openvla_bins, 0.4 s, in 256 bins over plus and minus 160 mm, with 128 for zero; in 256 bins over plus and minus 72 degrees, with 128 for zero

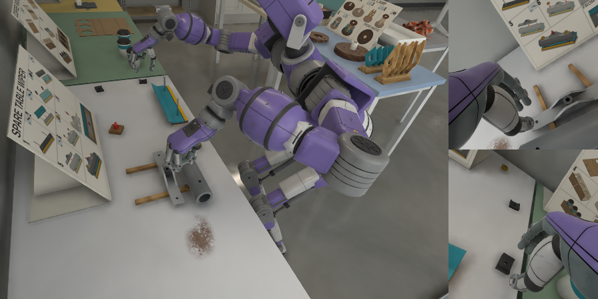R -339 -342 1218, -11 74 66, -95 11 -28, 44, tips 15 17 124, 24 76 125, 6 76 125, -10 40 66. L -105 35 739, -12 74 66, 88 -23 42, 18, tips 15 -30 124, 24 -63 126, 6 -63 126, -10 -40 66. Base. Camera 1428, 11 -74 -66

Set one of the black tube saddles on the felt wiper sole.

123 144 133 128 127 129 115 128 128 128 128 128 128 128 128 128 128 128 128 128 128 128 128 128 128 47 128 128 128 128 128 128 128 128 128 128 128 128 128 128 128
